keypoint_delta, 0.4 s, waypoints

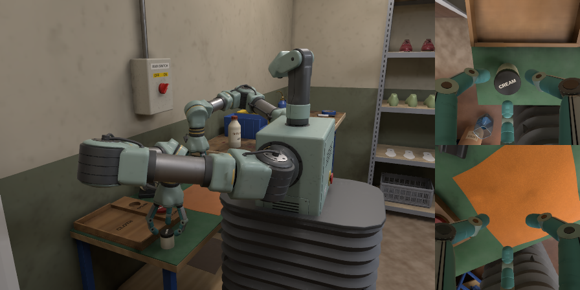R -84 446 1224, 0 100 1, 100 0 5, 58, tips 0 -37 147, 32 19 146, -32 19 146. L -161 506 896, -12 99 6, -5 -6 100, 56, tips 0 36 147, 31 -18 146, -31 -18 146. Base. Camera 571, 0 27 96, 100 1 0

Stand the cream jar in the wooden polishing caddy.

R500500500495500500504500500t500500500i500500500m500500500 L501520500499501504499501495t500500500i500500500m500499500 B500500500
